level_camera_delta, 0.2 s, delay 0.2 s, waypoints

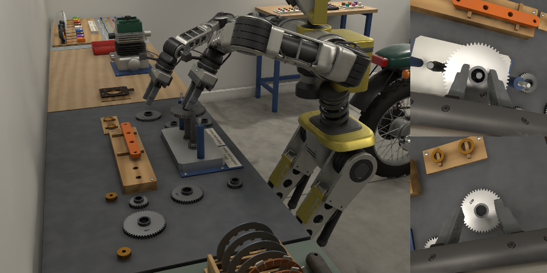R -218 576 1574, -48 86 -14, -27 1 96, 51. L -61 500 1315, -48 87 -14, -29 0 96, 31. Base. Camera 648, -1 42 91, 100 1 0

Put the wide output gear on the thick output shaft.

R500499500 L500569500499501500469 B499500500
